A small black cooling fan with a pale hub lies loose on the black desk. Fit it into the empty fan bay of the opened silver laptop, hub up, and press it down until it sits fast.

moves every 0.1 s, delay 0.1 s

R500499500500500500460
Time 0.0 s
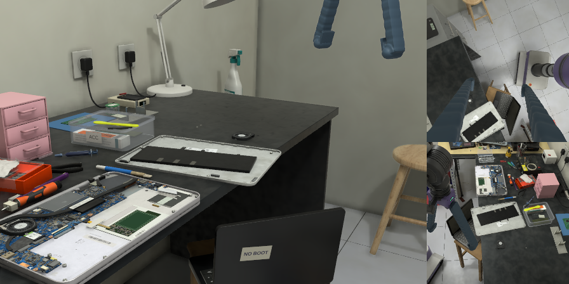C518 R581533526500600500549500413190e627346471

R496501502501499500460
R489504505502497499460
R478508509503494498460
R467513513504492497460
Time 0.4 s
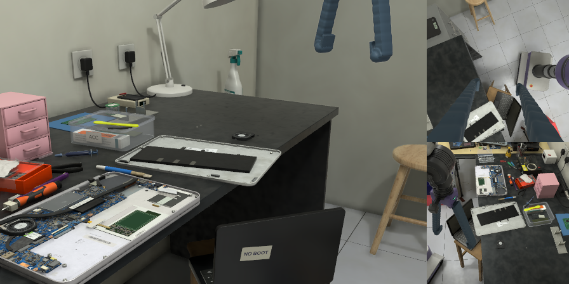C518 R576535528502600502554501416133e622349472

R460516516504491496460
R456519518505491497460
R454521519505491497473
R454522518505491497500
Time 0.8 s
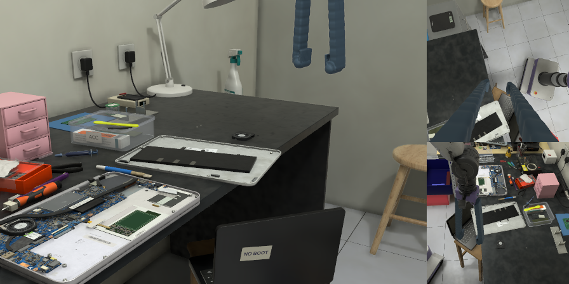C518 R557544535508599509565502424066e604360476

R454523518505490498500
R456524518506490498500
R458526517506491497500
R457529517505491497500
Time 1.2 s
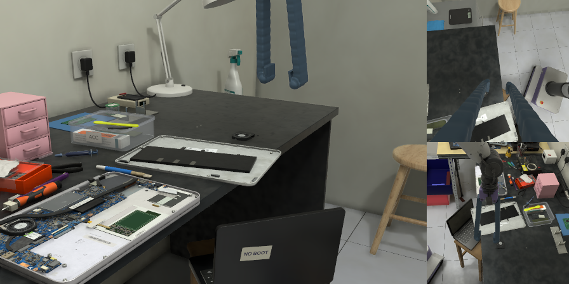C518 R538555542513598517575502434066e586376479

R462530516505491497500
R468529514505491497500
R475527511504492498500
R483523508504493499500
